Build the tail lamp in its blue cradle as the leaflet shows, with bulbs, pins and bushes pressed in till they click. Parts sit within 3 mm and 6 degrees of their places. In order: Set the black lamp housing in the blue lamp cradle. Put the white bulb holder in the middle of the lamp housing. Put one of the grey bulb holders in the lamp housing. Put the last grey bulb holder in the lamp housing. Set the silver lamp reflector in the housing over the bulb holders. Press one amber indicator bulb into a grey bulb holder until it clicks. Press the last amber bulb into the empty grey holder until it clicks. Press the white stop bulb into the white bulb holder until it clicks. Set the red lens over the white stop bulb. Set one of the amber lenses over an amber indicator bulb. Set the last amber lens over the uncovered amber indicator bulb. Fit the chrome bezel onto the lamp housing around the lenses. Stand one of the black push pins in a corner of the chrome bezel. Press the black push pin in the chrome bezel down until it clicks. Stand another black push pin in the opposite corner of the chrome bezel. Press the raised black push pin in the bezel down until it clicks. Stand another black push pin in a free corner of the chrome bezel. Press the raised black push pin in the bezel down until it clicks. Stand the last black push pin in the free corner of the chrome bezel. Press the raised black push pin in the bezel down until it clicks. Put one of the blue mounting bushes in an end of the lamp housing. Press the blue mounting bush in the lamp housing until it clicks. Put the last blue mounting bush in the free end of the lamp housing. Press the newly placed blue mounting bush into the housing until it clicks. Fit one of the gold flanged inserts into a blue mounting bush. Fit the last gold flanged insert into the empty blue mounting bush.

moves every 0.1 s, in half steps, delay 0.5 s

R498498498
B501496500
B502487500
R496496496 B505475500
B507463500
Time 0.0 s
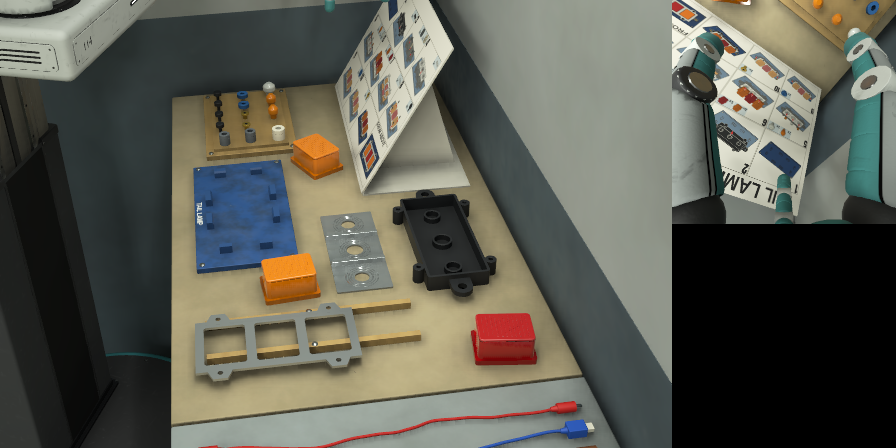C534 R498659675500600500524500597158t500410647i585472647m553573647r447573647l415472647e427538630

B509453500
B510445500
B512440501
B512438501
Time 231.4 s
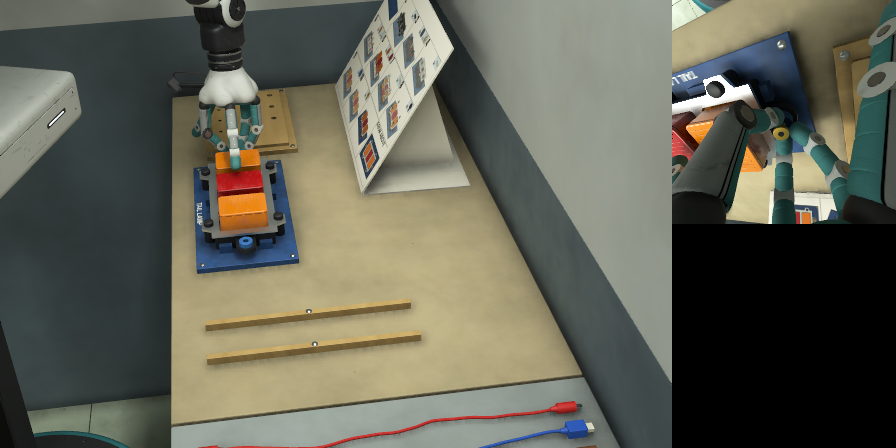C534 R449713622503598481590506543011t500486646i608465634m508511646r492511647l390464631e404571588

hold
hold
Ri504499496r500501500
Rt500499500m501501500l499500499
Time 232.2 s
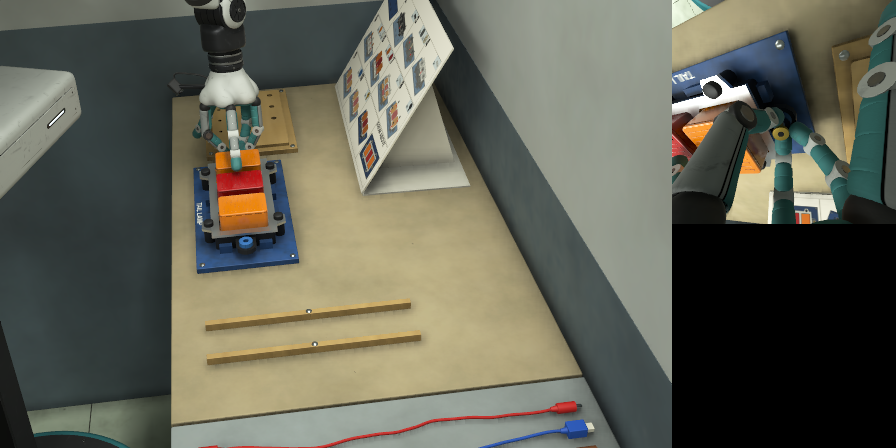C534 R449713622503598481590505543011t500486646i608465634m508511646r492510646l390464631e404571588

Ri503499497r498504502
Ri501499499
hold
Rr500499500
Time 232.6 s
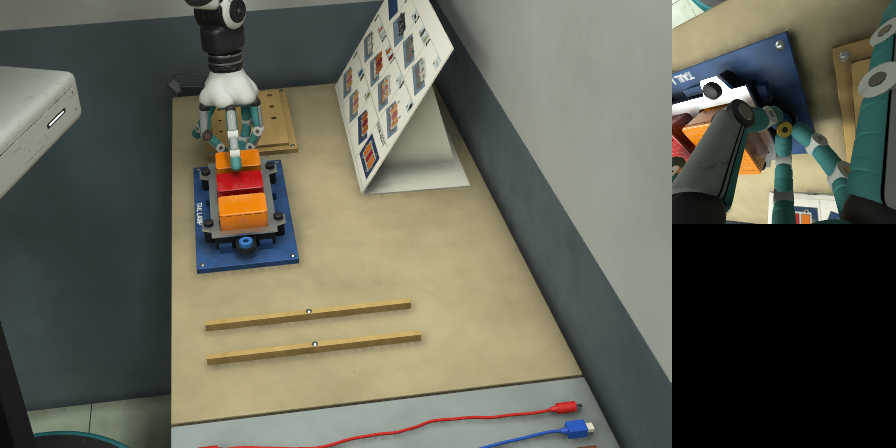C534 R449714622503598481590506543015t500484647i610465632m510513647r491511645l387463629e404571588

hold
Rt500501500m500499499
Rm500499500
hold
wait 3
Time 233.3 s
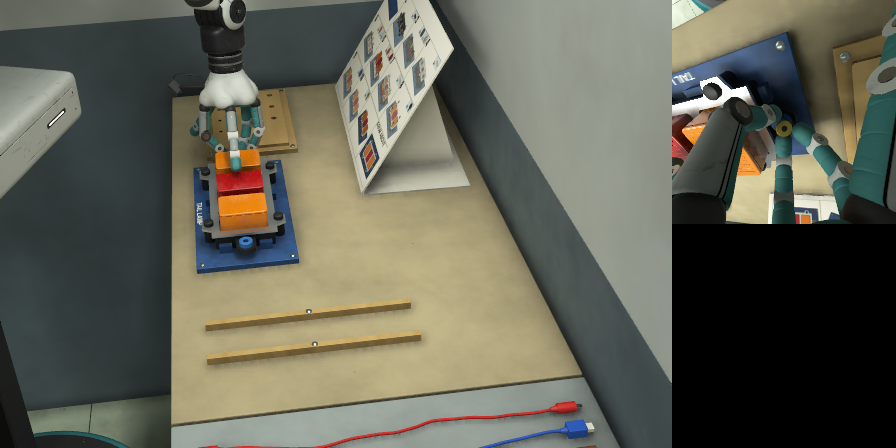C534 R449714622503598481590506543018t500483646i613463629m510514647r489514647l387463629e404571588

hold
hold
hold
hold
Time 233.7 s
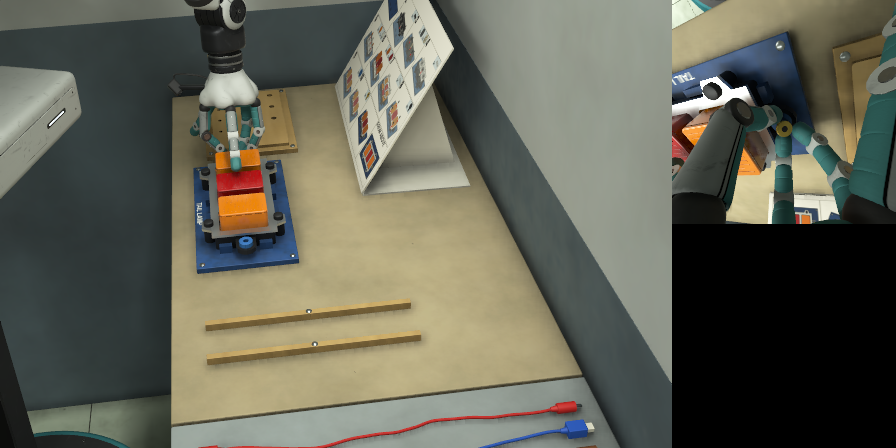C534 R449714622503598481590506543017t500483646i613463629m510513647r489514647l387463629e404571588

R498496498
R500496496
R500496494
R500496494
R500494496
R500496496
R500498494
R500498494
hold
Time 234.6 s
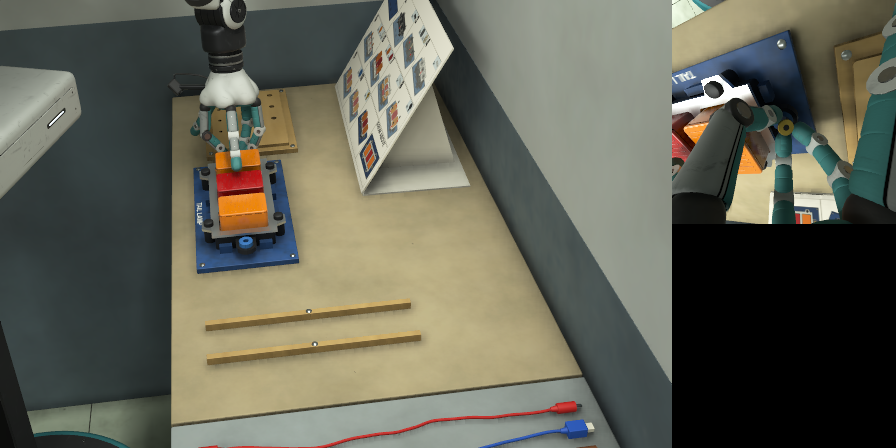C534 R449713622503598481590506543017t500483646i613463629m510513647r489514647l387463629e404571588

hold
hold
Rt500496501m502503500r499503500
Rm502504500
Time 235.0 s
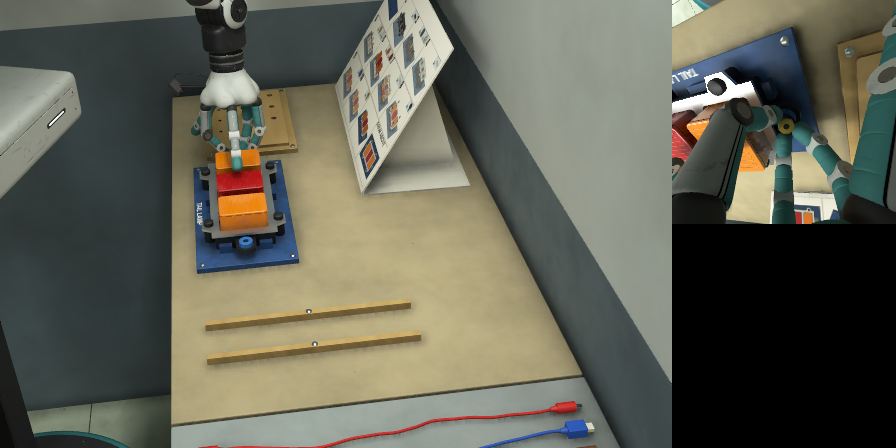C534 R449713621503598481590506542017t500483646i613463629m510513647r489514647l387463629e404571587

Rt500497500
Rm501502500r499501500
R498494500502500500500
R498488504504500500500
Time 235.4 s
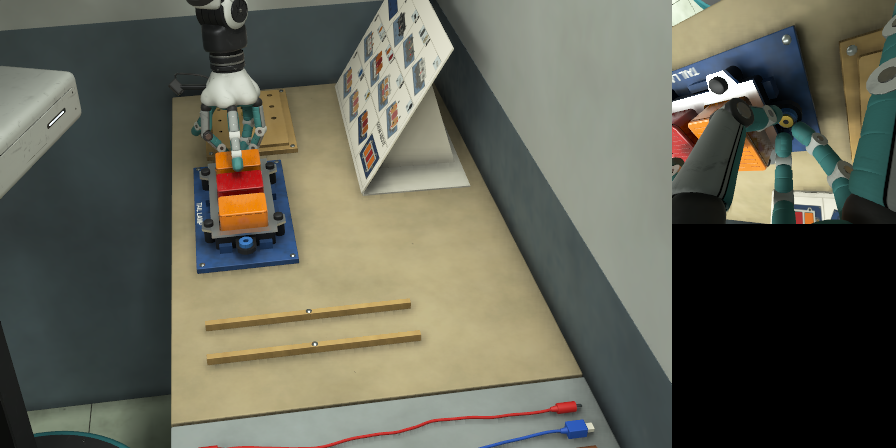C534 R450713620503598481590506542017t500483646i613463629m510513647r489514647l387463629e404571587

R496488504
hold
hold
hold
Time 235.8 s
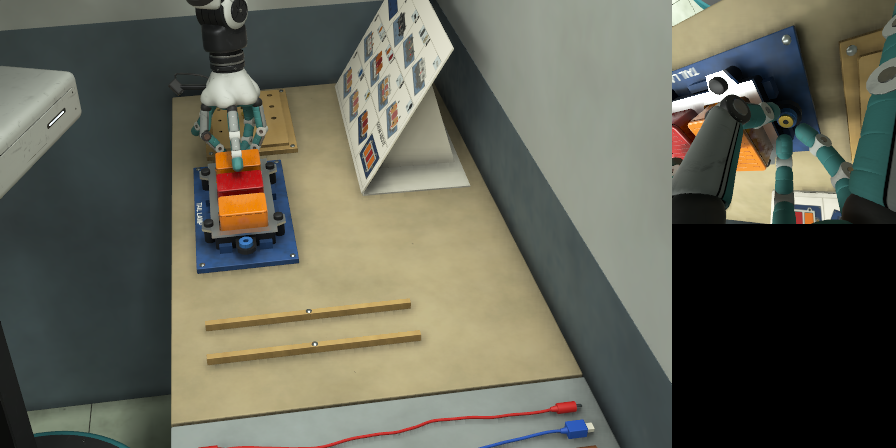C534 R450713621503598482590506543024t500480646i613463629m512517647r488516647l387463629e404570587

R499488512502498500500
R500480530
R499480556506496502500
R500486576510492505500
R499490590516488505500
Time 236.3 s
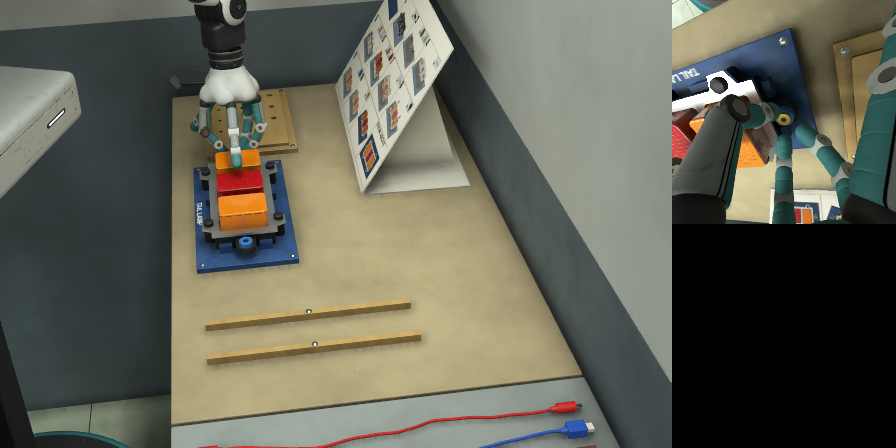C534 R449711621502598483590505543024t500480646i613463629m512517647r488517647l387463629e404569587

R499492596518488507500
R501494598518488507500
R501498596518486507500
R501506590516488507500
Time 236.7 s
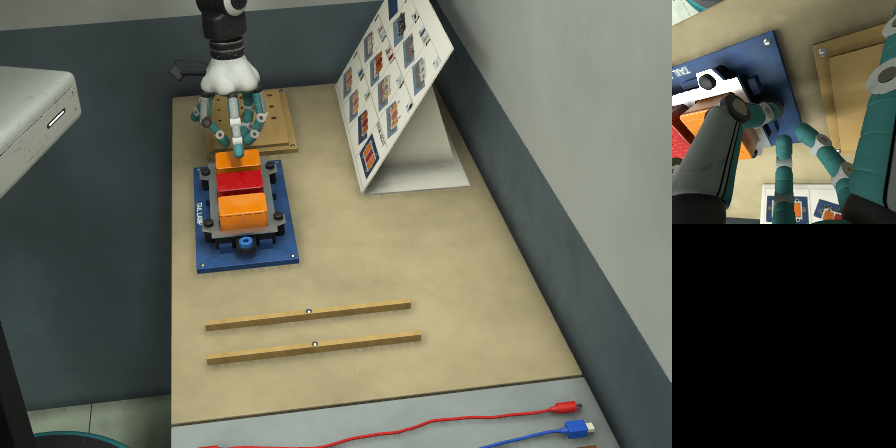C534 R449709628502599485589505544025t500480646i613463629m512517647r488516647l387463629e402570588

R500514578514492507500
R499524552510494505500
R501526526
R500516508
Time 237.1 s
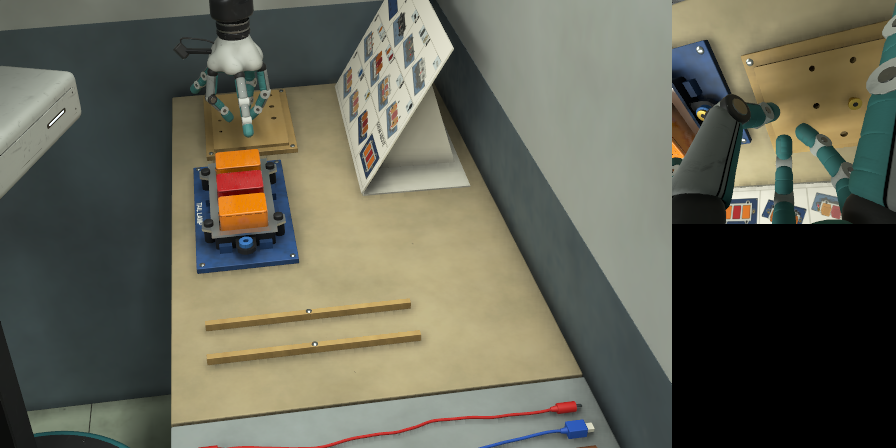C534 R449707649498600496585504553025t500480646i613463629m512517647r488517647l387463629e403575594

hold
hold
R498510498
R498522498
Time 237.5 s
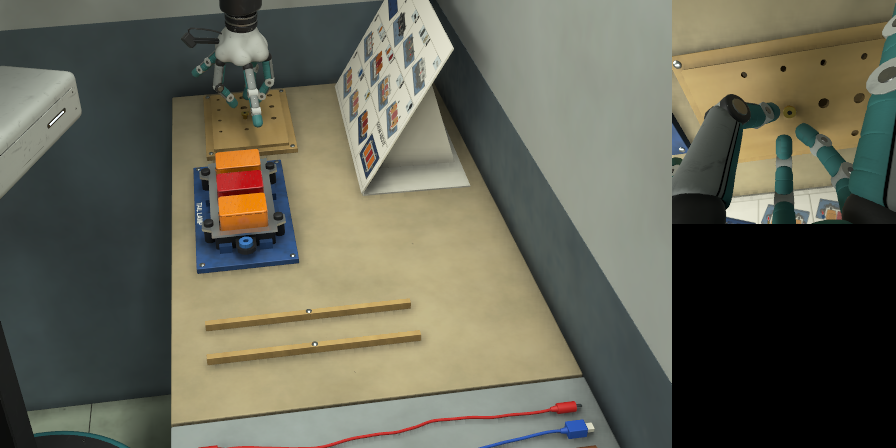C534 R449710667493600504581503559025t500480646i613463629m512517647r488517647l387463629e405584600

R498524498
R498516498
R498508498
hold
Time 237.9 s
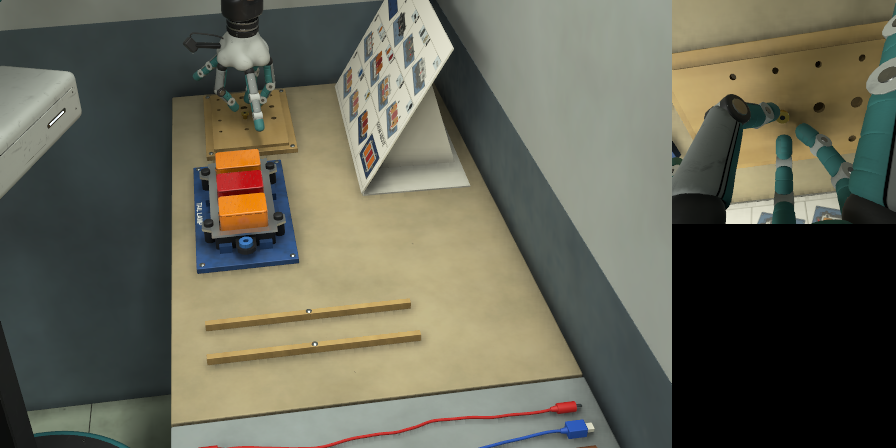C534 R450713668493600505581503559025t500480646i613463629m512517647r488517647l387463629e405587601

hold
Rt500503500m498497500r502497500
Rt500505500m497495500r503496500
Rr503496500
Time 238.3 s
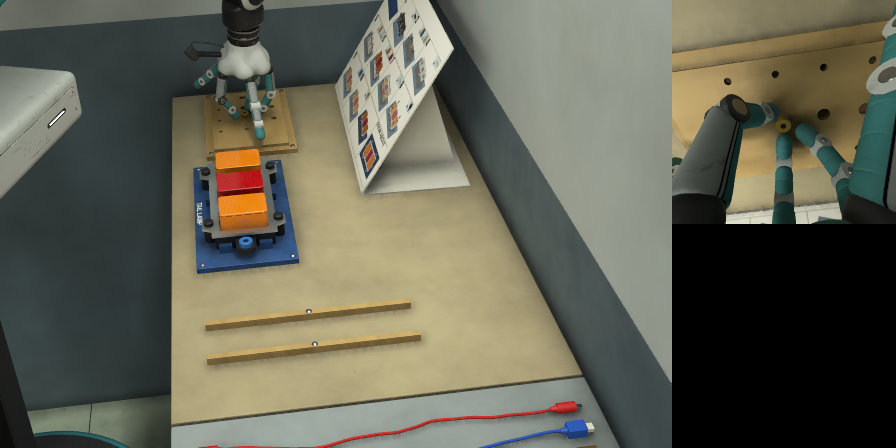C534 R450718668493600505581503559024t500480646i613463629m512517647r488516647l387463629e406589602

Rt500502499i499500500m498498499r501498499
Rt500502499i498501502m498498499r501498499l502501502
Ri497501503r501498499l503501503
R498490498i495502504l503501503
R498476498i497501503m499499499
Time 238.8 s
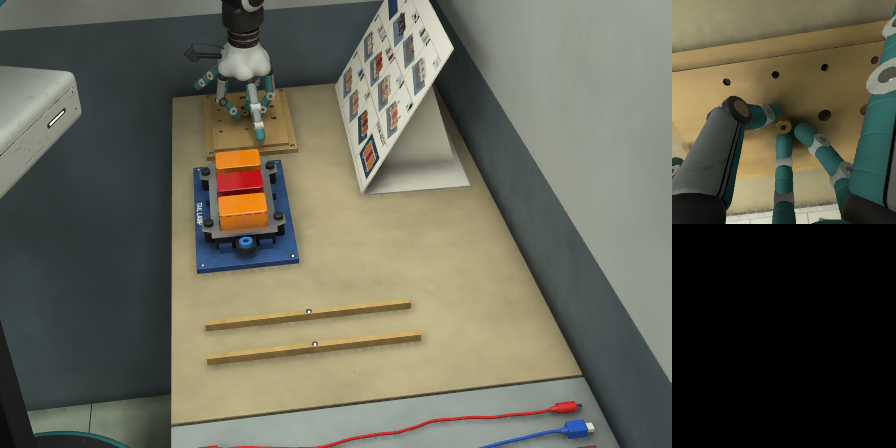C534 R450718668493600505581502559019t500482646i613463629m511515647r490514647l387463629e406589602

R499460486500502500500i498501502l502500501
R500448462500506500500i498501502l501500501
R504448436502510502500i500501500
R505456412502514502500i501500499l502501502
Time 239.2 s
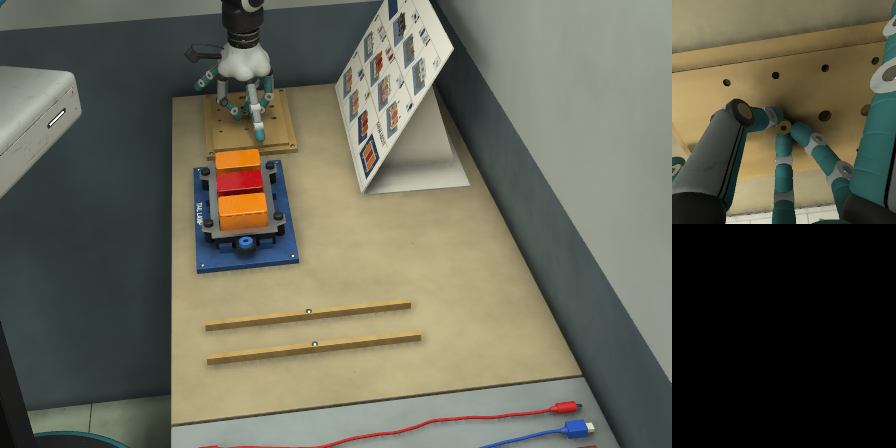C534 R449718668493600505581503559014t500485646i611464631m509512646r491512646l389464631e406589602

R506466398502518502500i501499499l501500501
R506474392502522502500i499500501
R506480392502524502500
R506484392502524502500i500500499
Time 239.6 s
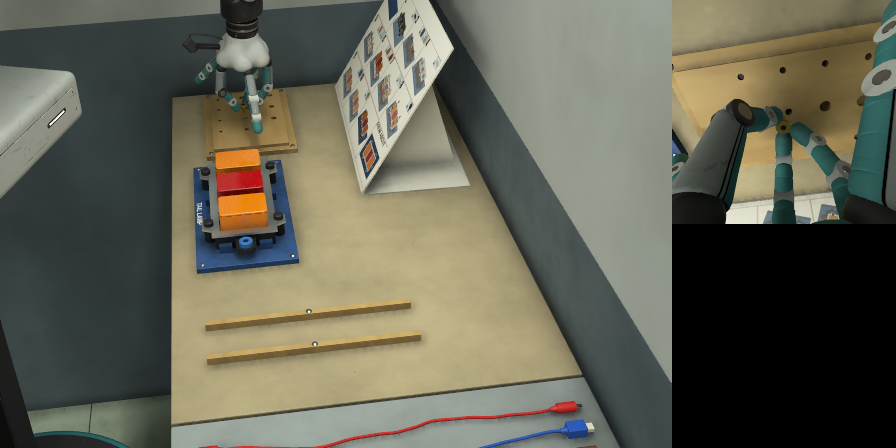C534 R450711664493600505582502557013t500485646i608465634m508512646r491512646l391464633e405583599

R504486390502524504500t500502499
R504488390502524504500
R506490390502526502500
R504490390502528502500m500499500
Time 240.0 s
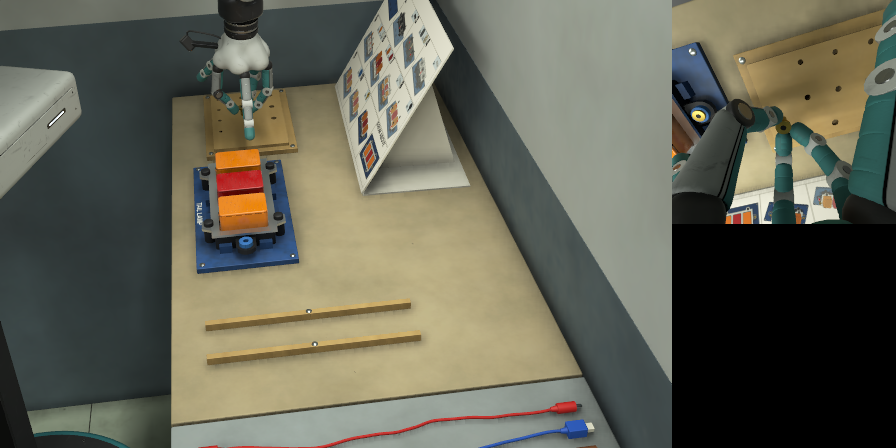C534 R452703641493599509590503544013t500485646i608465634m508512646r491512646l392465634e404567583

R504490390502526502500
R504490390502526502500
R506492390502526500500
R504494390502524500500
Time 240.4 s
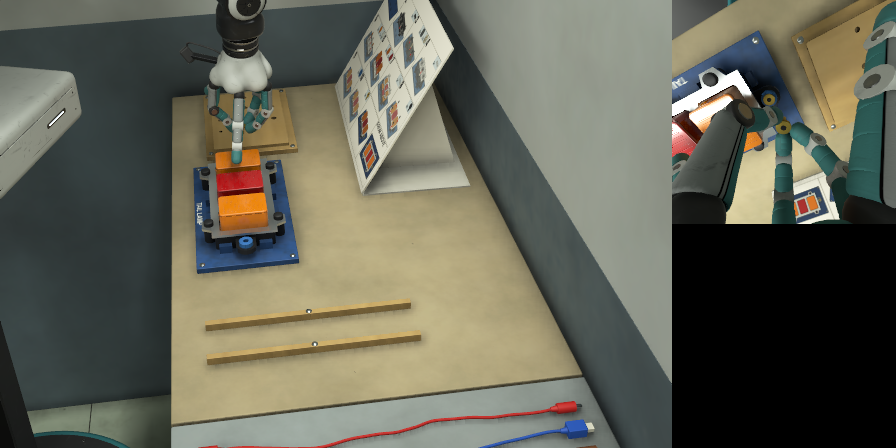C534 R453700620492599512596504529013t500485646i605466636m508512646r491512646l392464634e404561573

R504496392502522502500
R504500392502520502500
R504510396502518500500
R503522402500516500500
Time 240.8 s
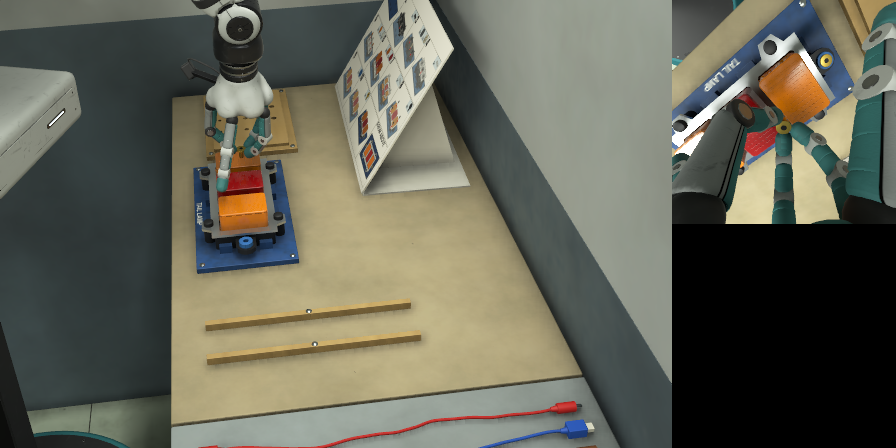C534 R455698594494598517600505507013t500485646i604466637m509512646r491512646l392464634e403555557

R502532424500512500500
R502536456
R499528480498502500500
R498512494498502500500
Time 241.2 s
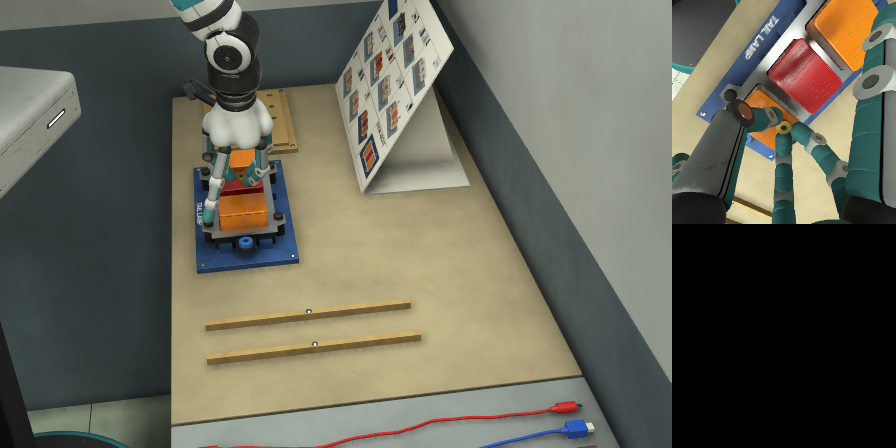C534 R457698573495598520599506492013t500485646i604466637m509512646r491512646l392464634e402553549

hold
hold
hold
R498508498
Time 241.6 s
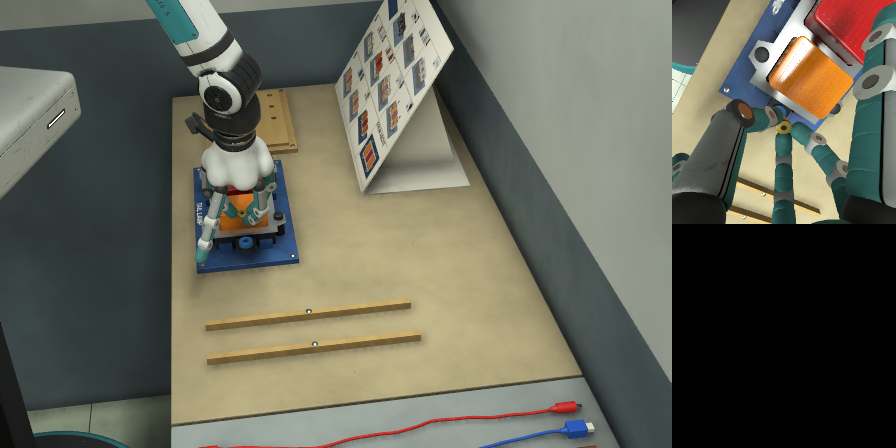C534 R458705557497598521598507484013t500485646i604466637m509512646r491512646l392464634e408556542

R498516498502500498500
R498518498
R496514498m499500499r502499499
R498506500
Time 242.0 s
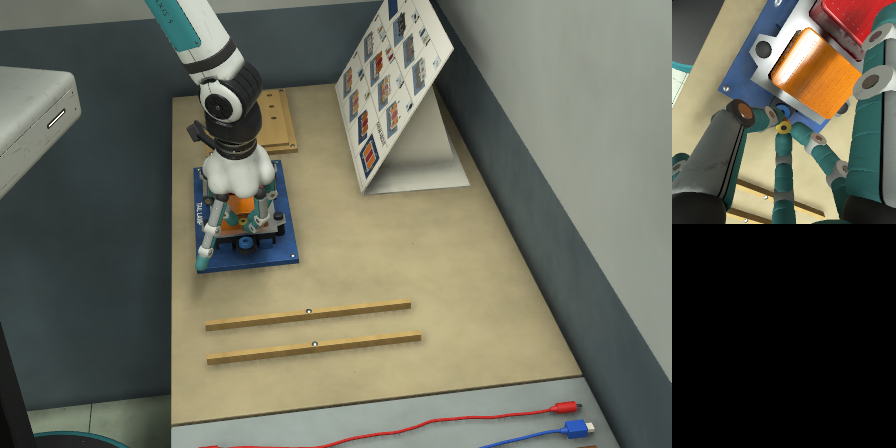C534 R458706556497598521598507483013t500485646i604466637m509512646r491512646l392464634e409557541

hold
hold
hold
R496500498
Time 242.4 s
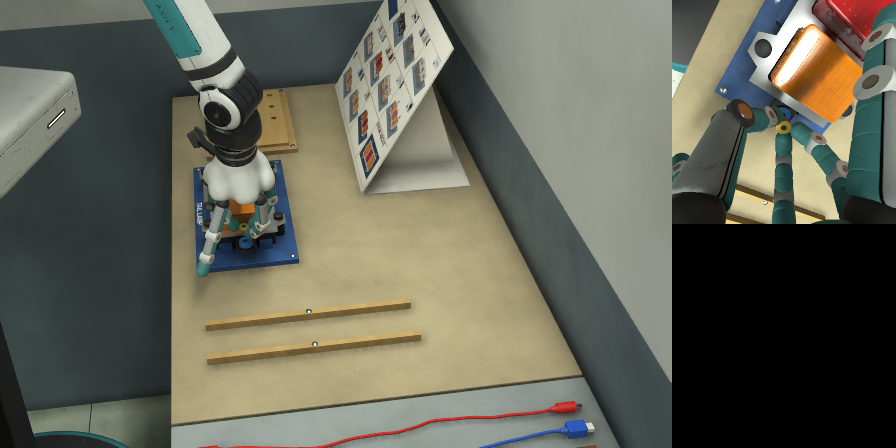C534 R458709556498598521598506483013t500485646i604466637m509512646r491512646l392464634e411558541

R496502498
R498502498
R498502498
R498502498
R498504498
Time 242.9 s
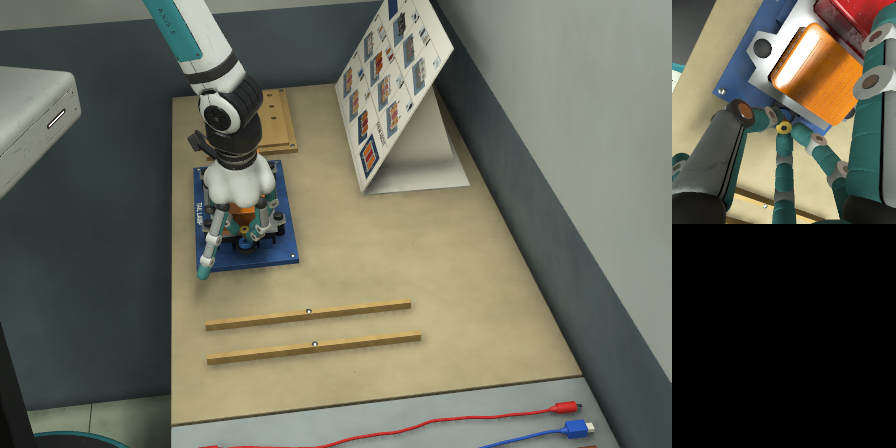C534 R458710556498598521598506483013t500485646i604466637m509512646r492512646l392464634e412559541

hold
Rm499499500r500498499
hold
hold
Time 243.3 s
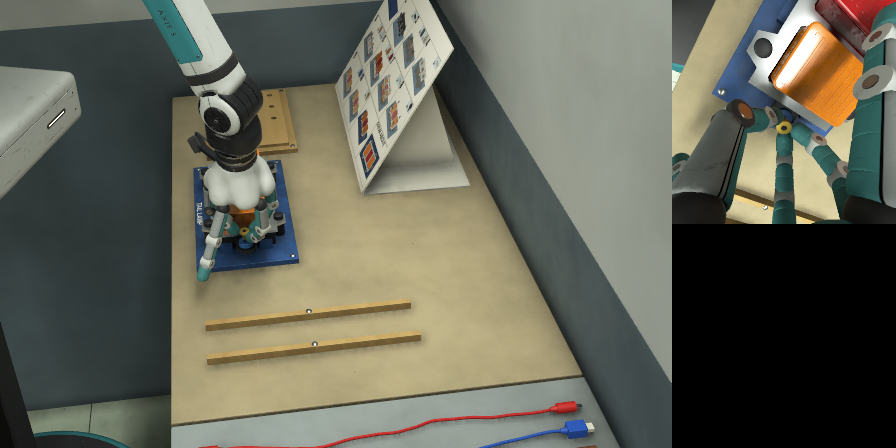C534 R458711556498598521598506483013t500485646i604466637m509512646r492512646l392464634e413560541

R496500500
R496502500
R498502500
R498502500
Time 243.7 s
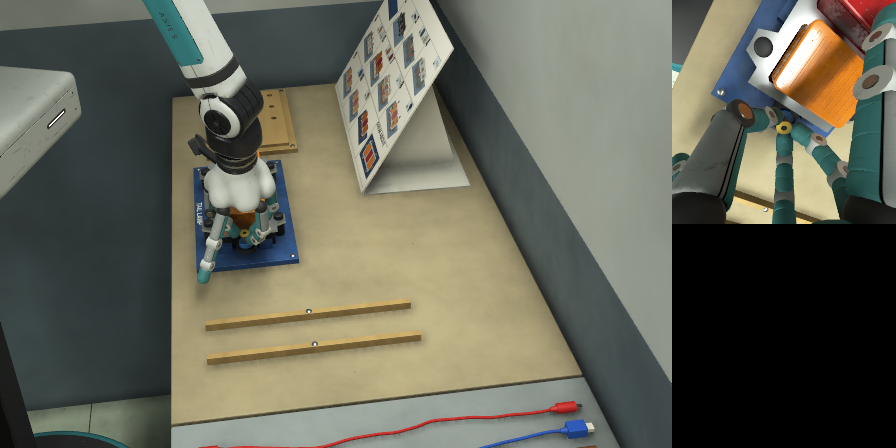C534 R458712556498598521598506483013t500485646i604466637m509512646r492512646l392464634e413560541

hold
hold
hold
hold
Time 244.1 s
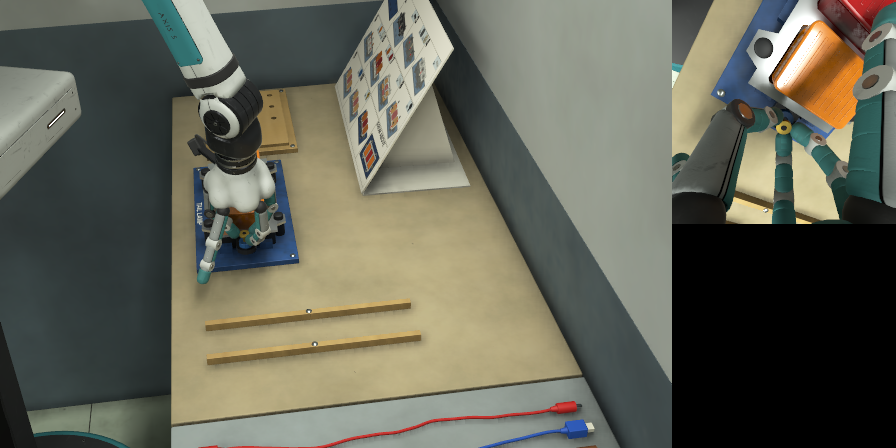C534 R458712556498598521598506483013t500485646i604466637m508512646r491512646l392464634e413560541

hold
R496500498
hold
hold
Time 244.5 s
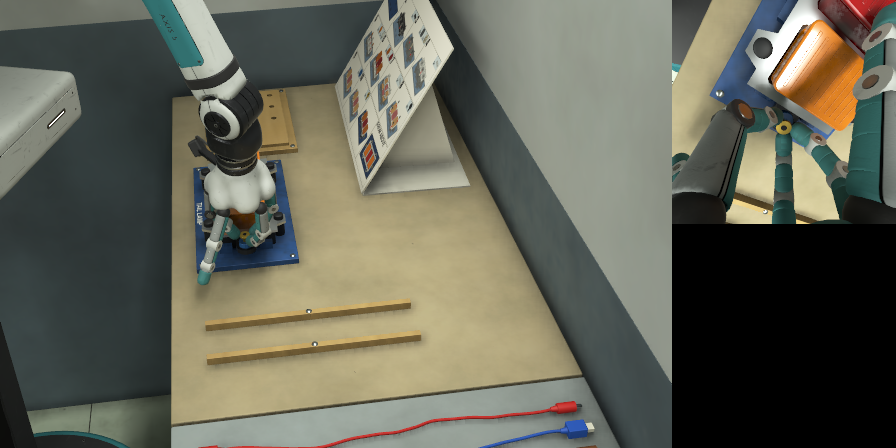C534 R458713556498598521598506483013t500485646i604466637m508512646r491512646l392464634e414560541

Rm500499500
Rr501499500
Rt500501500i504499497
Ri501500499m499500500r500499500
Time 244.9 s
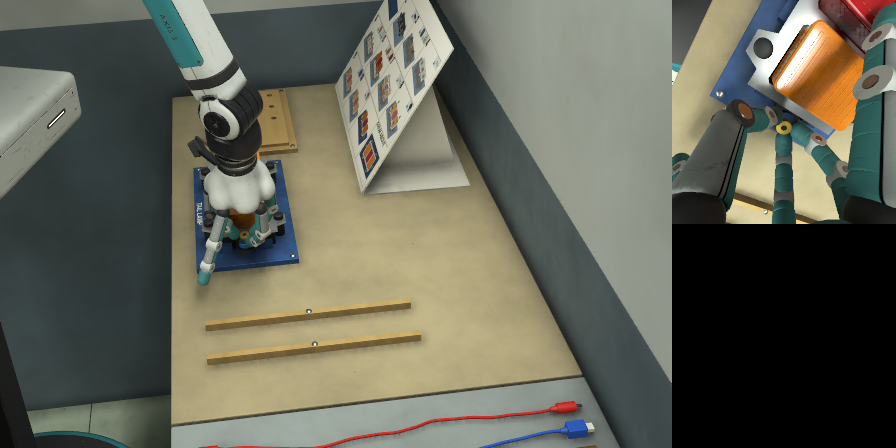C534 R458713556498598521598506483013t500485646i604466637m508512646r491512646l392464634e414560541

R498498500t500499500i499500500m500500499r500500499
Ri499500501m500501500r499501500
Rt500499500i497501502m501501500
Rt500498500m501502500r499501500
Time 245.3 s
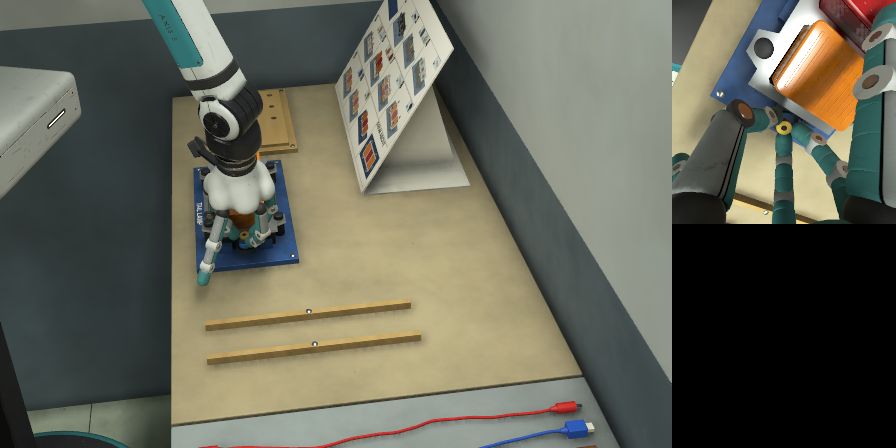C534 R458713556498598521598506483014t500485646i605466636m509512647r491512646l392464634e414560541

Rt500497500i501500500m503504500r498503500l499500499
Rt500497500i506498495r498503500l497499498
Ri509497493l496499497
Rt500498500i507497494
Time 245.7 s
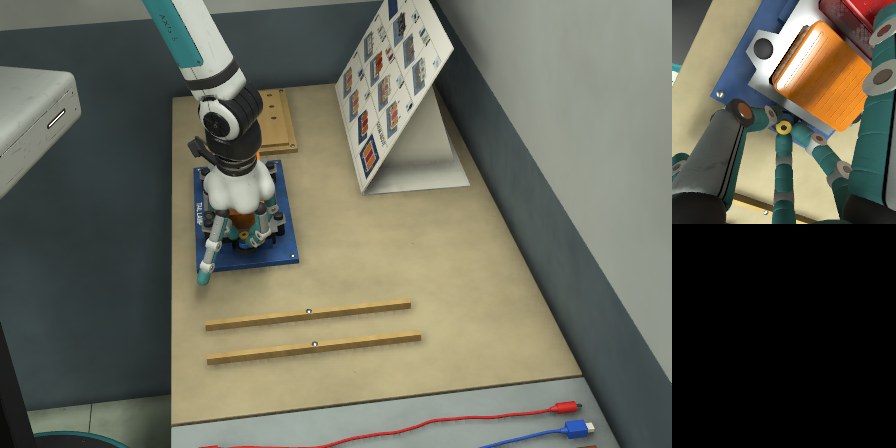C534 R458713556498598521598506483015t500484646i605466636m509513646r491512646l392464634e414560541

Ri505498496r499501500l497499497
R496492498496500500500
R498486498492500500500
Ri501500499l497499497
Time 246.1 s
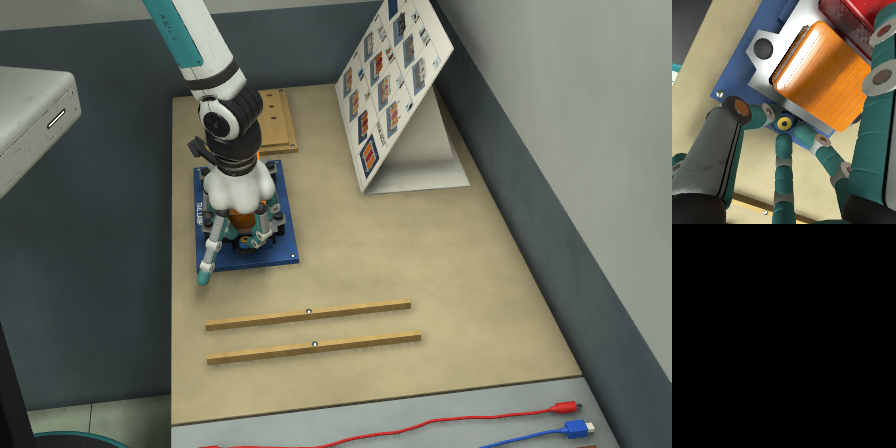C534 R458713556498598521598506483022t500481646i606466635m511516646r489515646l391464633e414561541

R498496500496500500500
hold
hold
R498478498t500498501m502502500r498503501
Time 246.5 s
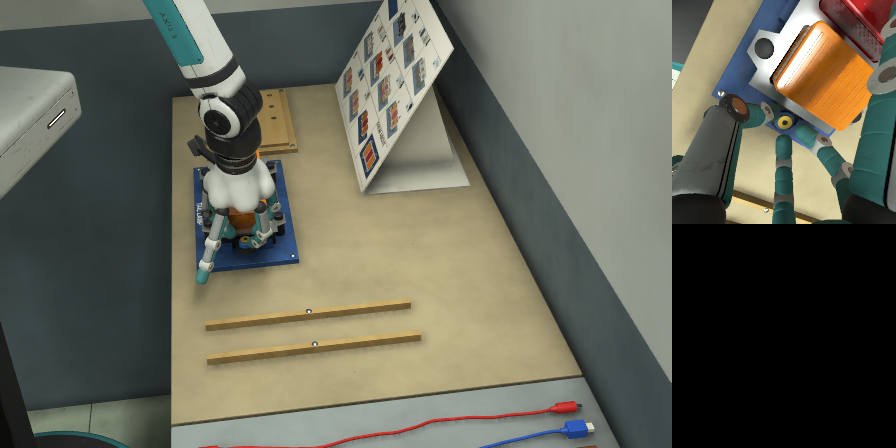C534 R458712556498598518598505483024t500480646i612463630m512517647r488516646l390464631e413559542

R496452498t500494501m504505500r496505501
R496424500496500498500t500491500m505507500r495508500
R498406502488500497500t500490500m506508500r494508500
R498398502482500499500
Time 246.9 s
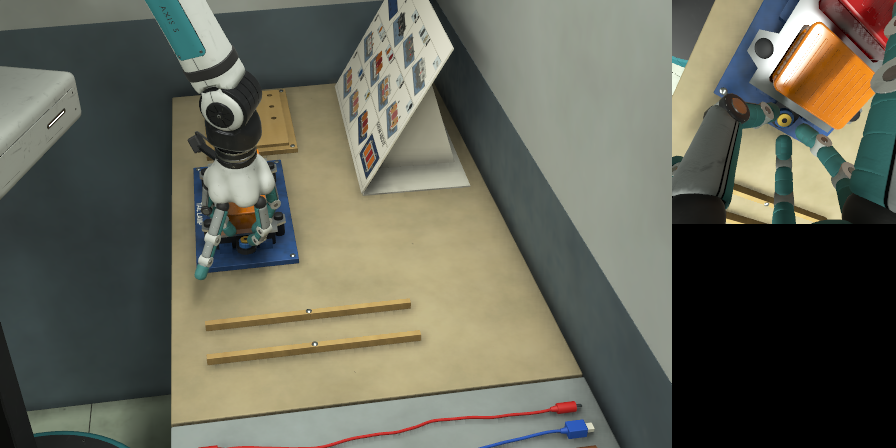C534 R458711556498599517598505482024t500479646i612463629m512517647r488516646l389464630e412559543

R498402502478500499500
R498422500482500499500r499502500
R498446500490500499500
R498472498496500500500
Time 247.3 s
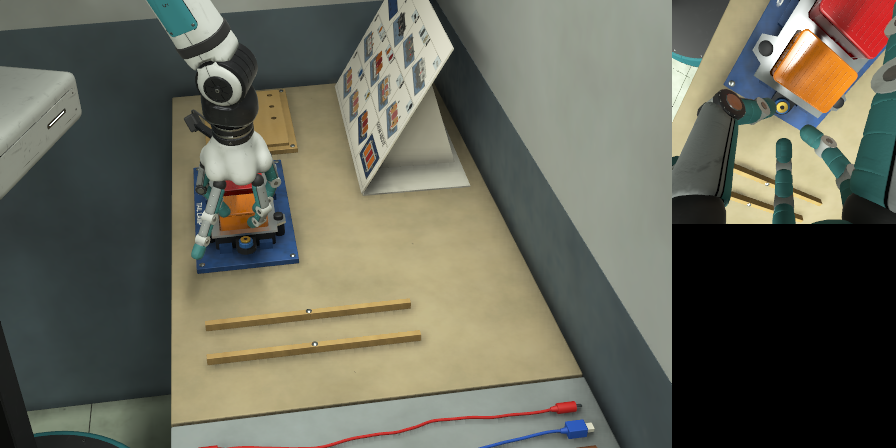C534 R458697556499599513598503482041t500471647i612463629m517523646r483523646l388463630e400551543

hold
hold
hold
R498498500
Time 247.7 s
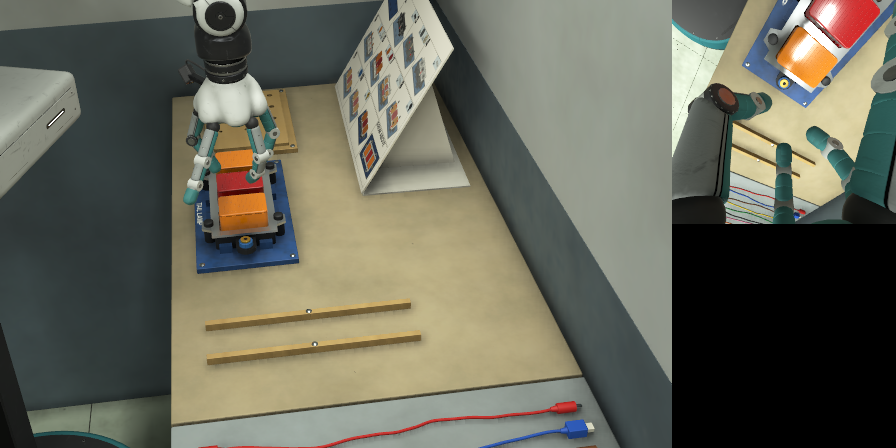C534 R458680557501600501598500482049t500467647i613463629m519526647r481527647l388463630e386545544

hold
hold
hold
hold
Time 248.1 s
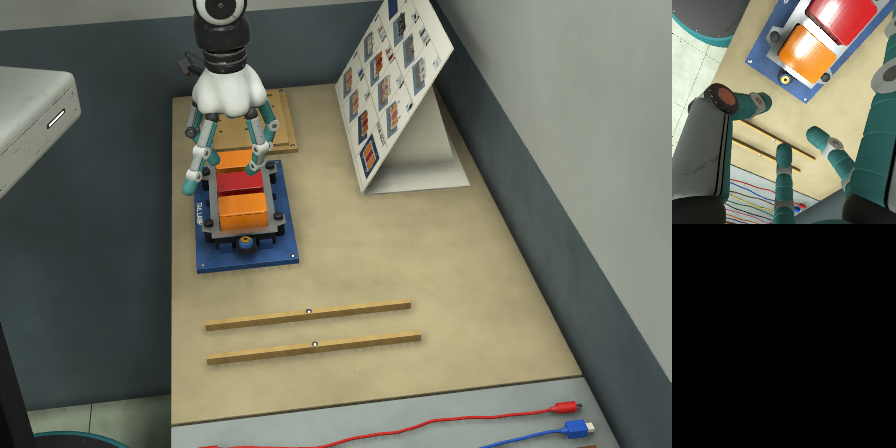C534 R458679556500600500598500482049t500467647i613463629m519526647r481527647l388463630e385545544

hold
hold
hold
hold
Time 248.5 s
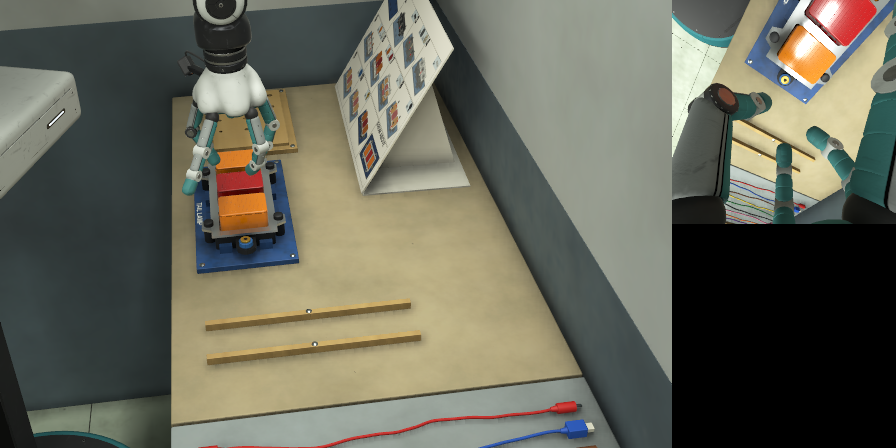C534 R458679557500600500598500482049t500467647i613463629m519526647r481527647l388463630e385545544

hold
hold
hold
hold
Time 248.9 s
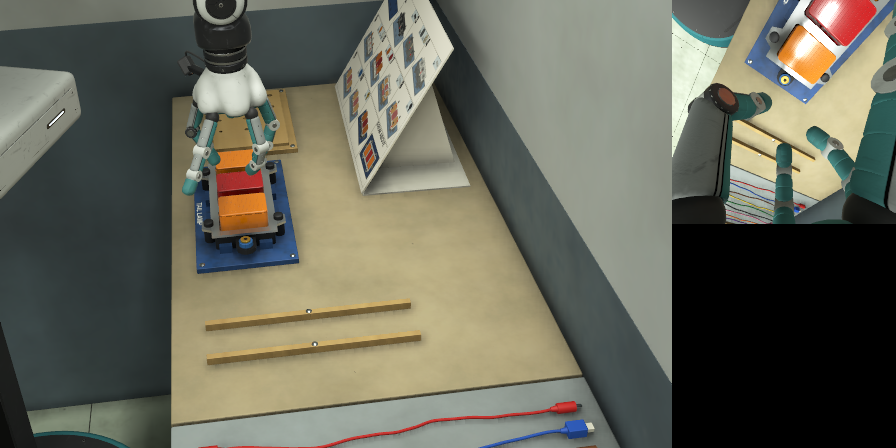C534 R458679557500600500598500482049t500467647i613463629m519526647r481527647l388463630e385545544

done
